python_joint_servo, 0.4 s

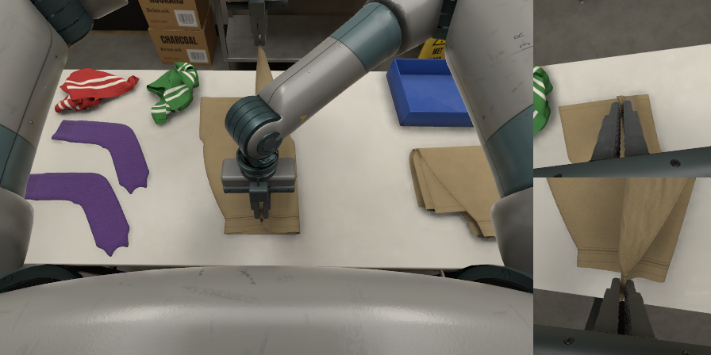R joints 92 8 -110 131 -94 70 -58, 308 11 912, -15 -1 -99, 1 -100 1, 9. L joints 88 15 -84 82 71 -87 67, 738 17 1037, 31 -2 -95, 0 -100 2, 6. Torso joints 752. Base. Head 0 63. Camera 120 -1 1457, 45 0 -89, 0 -100 0
right.servo_j([1.607, 0.132, -1.927, 2.290, -1.645, 1.216, -1.009])
right.gripper.move(0.009)
left.servo_j([1.539, 0.261, -1.468, 1.434, 1.243, -1.520, 1.171])
left.gripper.move(0.006)
torso.move(0.752)
base.move(0.000, 0.000, 0.000)
head.move(0.001, 1.097)

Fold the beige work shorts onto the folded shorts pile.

right.servo_j([1.603, -0.015, -1.964, 2.174, -1.566, 1.304, -1.005])
right.gripper.move(0.007)
left.servo_j([1.425, 0.418, -1.413, 1.520, 1.249, -1.360, 1.079])
left.gripper.move(0.007)
